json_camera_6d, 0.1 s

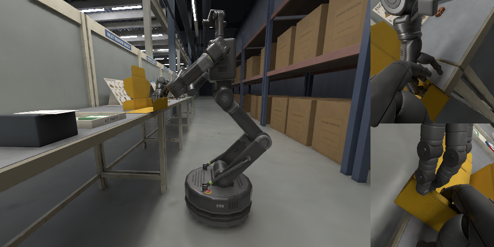R -215 -153 1394, 2 98 19, -15 19 -97, 59, tips 16 12 124, 21 88 125, 4 83 125, -13 83 122, -28 82 110. L -112 -212 1338, -12 95 28, 78 27 -56, 96, tips 15 13 122, 21 -107 123, 4 -107 126, -13 -108 121, -28 -106 101. Base. Camera 938, -2 -98 -18
{"right": {"position": [-0.215, -0.153, 1.394], "rotation": [0.988, 0.011, -0.154, -0.153, 0.186, -0.971], "gripper": 0.059, "thumb": [0.016, 0.012, 0.124], "index": [0.021, 0.088, 0.125], "middle": [0.004, 0.083, 0.125], "ring": [-0.013, 0.083, 0.122], "little": [-0.028, 0.082, 0.110]}, "left": {"position": [-0.112, -0.212, 1.338], "rotation": [0.610, -0.148, 0.778, 0.783, 0.266, -0.563], "gripper": 0.096, "thumb": [0.015, 0.013, 0.122], "index": [0.021, -0.107, 0.123], "middle": [0.004, -0.107, 0.126], "ring": [-0.013, -0.108, 0.121], "little": [-0.028, -0.106, 0.101]}, "base": [0.000, 0.000, 0.000]}

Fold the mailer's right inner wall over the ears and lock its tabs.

{"right": {"position": [-0.216, -0.170, 1.389], "rotation": [0.988, 0.011, -0.152, -0.151, 0.190, -0.970], "gripper": 0.078, "thumb": [0.015, 0.007, 0.124], "index": [0.021, 0.099, 0.123], "middle": [0.004, 0.101, 0.124], "ring": [-0.013, 0.087, 0.122], "little": [-0.027, 0.086, 0.110]}, "left": {"position": [-0.114, -0.221, 1.317], "rotation": [0.608, -0.152, 0.779, 0.789, 0.229, -0.570], "gripper": 0.096, "thumb": [0.015, 0.014, 0.122], "index": [0.021, -0.107, 0.123], "middle": [0.004, -0.103, 0.128], "ring": [-0.013, -0.108, 0.121], "little": [-0.028, -0.106, 0.101]}, "base": [0.000, 0.000, 0.000]}
